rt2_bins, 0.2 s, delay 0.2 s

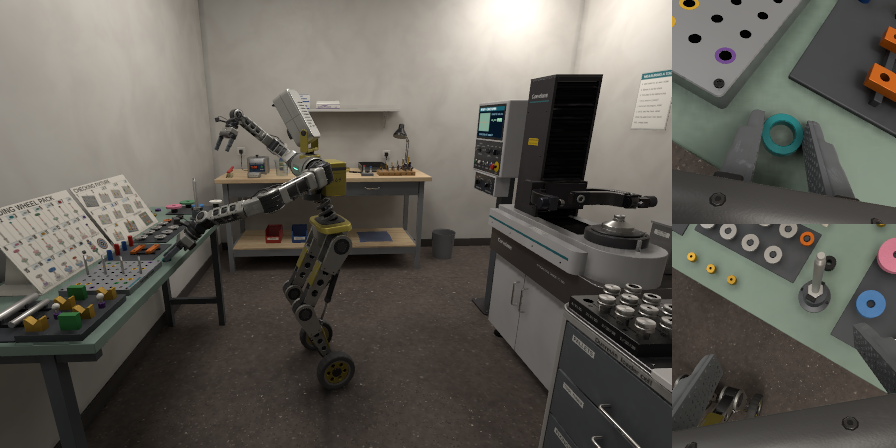R 428 -406 356, 46 21 -87, 42 -91 0, 110. L 703 236 -13, 76 3 -64, 4 -100 0, 33. Base. Camera 528 1735 501, -32 -91 -27, -94 34 0

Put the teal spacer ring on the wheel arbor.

0 128 128 128 128 128 128 0 116 127 150 128 128 126 203 128 128 128
